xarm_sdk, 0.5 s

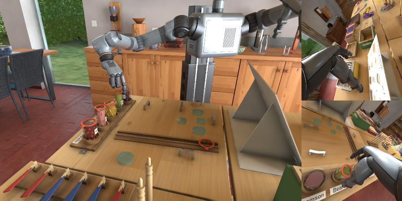R 262 -615 130, 0 0 -100, 94 34 0, 53, tips 17 -1 124, 28 93 125, 6 43 75, -13 40 66. L 588 -44 384, 0 0 -100, -100 0 0, 96, tips 17 13 122, 29 -106 123, 6 -107 125, -18 -107 121. Base. Camera 1136 -673 458, -88 22 -41, 25 97 0
right.set_servo_cartesian([262.5, -615.4, 130.4, -179.8, -0.2, 110.1])
right.set_gripper_position(470)
right.move_thumb(16.8, -1.3, 124.0)
right.move_index(27.8, 93.1, 125.3)
right.move_middle(5.6, 43.4, 74.9)
right.move_ring(-13.1, 40.3, 66.2)
left.set_servo_cartesian([588.5, -44.2, 384.3, -180.0, 0.0, -90.0])
left.set_gripper_position(850)
left.move_thumb(16.8, 12.6, 122.0)
left.move_index(29.1, -106.0, 123.5)
left.move_middle(5.6, -106.9, 124.6)
left.move_ring(-18.0, -107.0, 121.0)
base.move(0.0, 0.0, 0.0)

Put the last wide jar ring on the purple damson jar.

right.set_servo_cartesian([307.3, -579.1, 149.6, -179.8, -0.1, 108.0])
right.set_gripper_position(468)
right.move_thumb(16.7, -1.0, 124.0)
right.move_index(28.3, 93.3, 125.3)
right.move_middle(5.6, 43.4, 75.1)
right.move_ring(-13.1, 40.3, 65.8)
left.set_servo_cartesian([588.6, -44.4, 384.2, -180.0, 0.0, -90.0])
